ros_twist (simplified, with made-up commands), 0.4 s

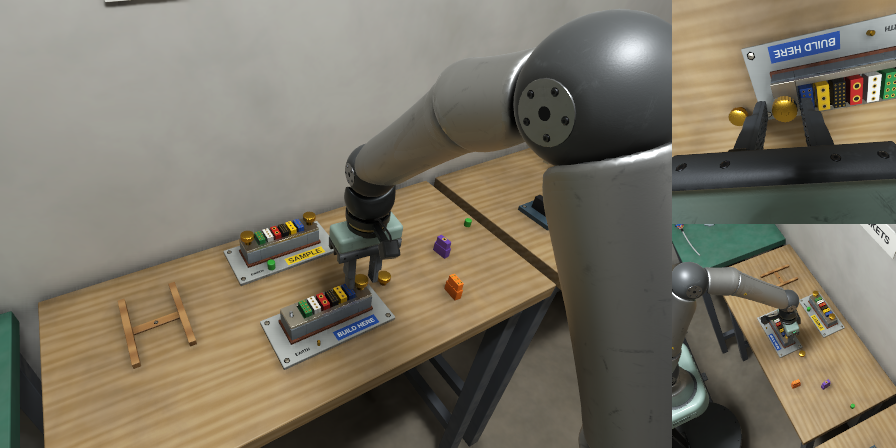R 515 -12 75, 0 0 -100, 12 99 0, 34. Camera 83 303 632, 66 -40 -64, -49 -87 3

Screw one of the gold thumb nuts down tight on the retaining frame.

twist: {linear: {x: 0.000, y: 0.002, z: 0.000}, angular: {x: 0.00, y: 0.00, z: 2.13}}
gripper: {position: 0.034}
